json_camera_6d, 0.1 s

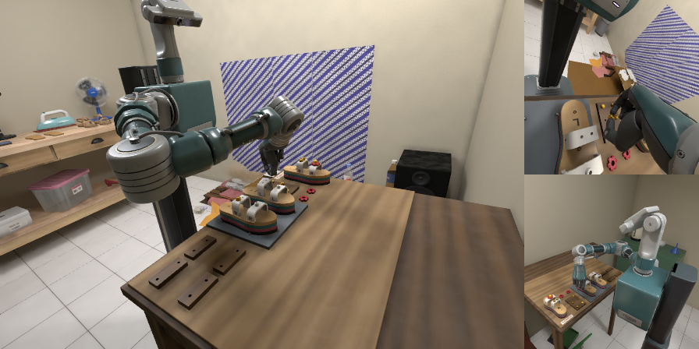R 23 -2 761, 9 89 44, -29 -40 87, 2, tips 18 34 106, 18 57 108, 6 43 67, -10 41 60, -21 40 55. Base. Camera 390, -9 -92 -39
{"arm": {"position": [0.023, -0.002, 0.761], "rotation": [-0.952, 0.206, -0.228, -0.294, -0.400, 0.868], "gripper": 0.002, "thumb": [0.018, 0.034, 0.106], "index": [0.018, 0.057, 0.108], "middle": [0.006, 0.043, 0.067], "ring": [-0.010, 0.041, 0.060], "little": [-0.021, 0.040, 0.055]}, "base": [0.000, 0.000, 0.000]}

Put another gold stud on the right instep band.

{"arm": {"position": [-0.007, -0.002, 0.705], "rotation": [-0.895, 0.252, -0.367, -0.439, -0.364, 0.821], "gripper": 0.000, "thumb": [0.018, 0.035, 0.105], "index": [0.019, 0.055, 0.107], "middle": [0.006, 0.043, 0.067], "ring": [-0.010, 0.041, 0.060], "little": [-0.021, 0.040, 0.054]}, "base": [0.000, 0.000, 0.000]}
